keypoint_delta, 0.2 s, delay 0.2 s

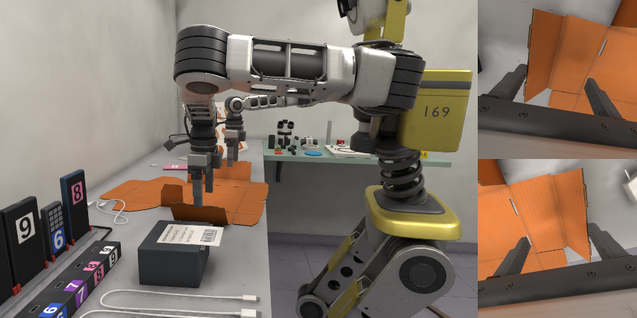R -16 274 1133, -1 100 -3, 18 3 98, 91. L -84 276 755, 0 100 3, 17 -3 98, 90. Base. Camera 354, 1 23 97, 100 -2 0

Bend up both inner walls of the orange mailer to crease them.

R510526539500498501498501492 L497526459500497501501501510 B500500500
